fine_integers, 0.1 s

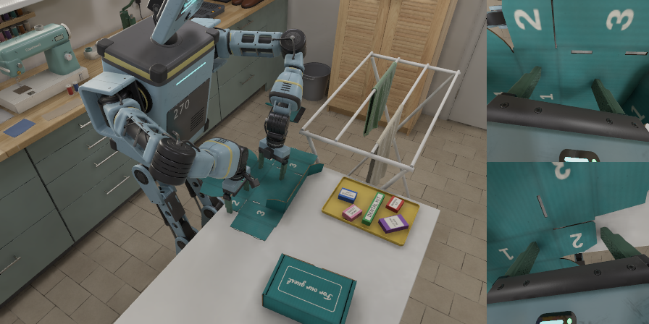R 346 -120 14, 0 3 -100, -2 -100 -3, 110. L 389 62 16, -4 -17 -99, 98 -22 0, 91. Base. Camera 841 -916 998, -38 65 -66, 88 48 -4
34572,-11987,1378,-31140,286,71,10990,38876,6224,1606,23653,18877,-2044,9071,0,0,0

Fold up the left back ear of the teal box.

34794,-12035,1086,-31056,264,116,11000,38916,6252,209,23483,19041,-2083,9072,-5,0,0
